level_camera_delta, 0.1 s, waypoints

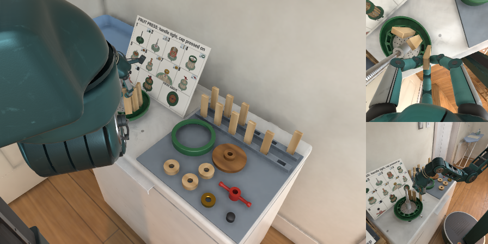R -207 618 768, 8 99 10, -22 11 -97, 10, tips 0 -14 151, 12 7 151, -11 6 151. Base. Camera 789, 1 71 71, 100 -1 0

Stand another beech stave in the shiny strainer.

R486506512501498501490t500506497i492493495m505496497 B500500500
